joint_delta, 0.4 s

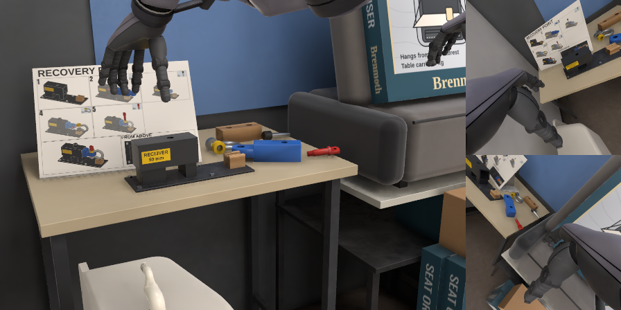R joints -38 22 142 6 -66 19, 282 -309 269, 0 0 -100, 100 0 0, 96, tips 15 -12 123, 26 105 124, 5 106 125, -16 106 122, -40 102 103. L joints -13 49 114 35 -58 21, 442 453 278, 0 0 -100, -100 0 0, 96, tips 15 12 123, 26 -105 124, 5 -106 125, -16 -106 122, -40 -102 103. Torso joints 718. Base. Camera -316 897 421, 73 -61 -29, -65 -76 -2

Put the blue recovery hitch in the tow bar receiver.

R500500500501502500500 L502498500498497499500 B505504525
